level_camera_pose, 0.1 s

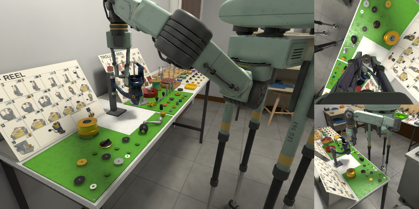R -136 175 702, -1 100 0, -100 -1 -4, 25. Base. Camera 431, 0 41 91, 100 -1 0
R466544426499600500400499496025 B500500500

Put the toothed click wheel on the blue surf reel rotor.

R471534434500600500403500474021
